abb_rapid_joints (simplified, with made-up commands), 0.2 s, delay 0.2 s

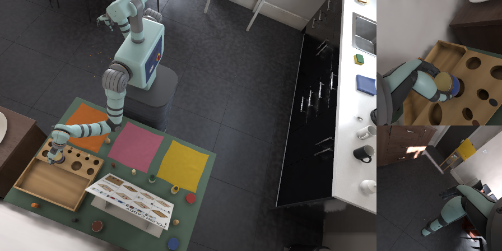R joints 15 -1 11 142 66 -153 58, 373 -251 984, 0 0 -100, 100 0 0, 81, tips 13 -10 103, 18 89 104, 3 90 105. L joints -3 16 57 116 39 -114 62, 205 628 894, 0 -3 -100, -21 -98 3, 46, tips 13 -10 104, 17 -69 105, 4 -67 105. Torso joints 298. Base. Camera -362 821 2214, -2 -45 -89, -93 -32 19
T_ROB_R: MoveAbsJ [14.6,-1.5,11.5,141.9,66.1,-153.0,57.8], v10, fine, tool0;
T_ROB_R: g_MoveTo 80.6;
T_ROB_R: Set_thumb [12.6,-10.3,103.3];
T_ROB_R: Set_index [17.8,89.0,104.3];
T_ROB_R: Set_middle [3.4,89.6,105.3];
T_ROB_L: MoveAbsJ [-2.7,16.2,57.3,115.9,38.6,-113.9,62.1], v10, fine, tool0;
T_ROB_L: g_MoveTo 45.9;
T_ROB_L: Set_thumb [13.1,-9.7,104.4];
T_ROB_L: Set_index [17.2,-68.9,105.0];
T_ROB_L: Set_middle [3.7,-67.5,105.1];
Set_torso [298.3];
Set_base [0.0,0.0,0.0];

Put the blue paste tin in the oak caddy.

T_ROB_L: MoveAbsJ [-3.7,15.9,56.8,115.0,37.7,-111.2,61.3], v20, fine, tool0;
T_ROB_L: g_MoveTo 31.2;
T_ROB_L: Set_thumb [15.2,-34.8,99.4];
T_ROB_L: Set_index [16.2,-52.1,102.5];
T_ROB_L: Set_middle [4.1,-58.8,103.2];
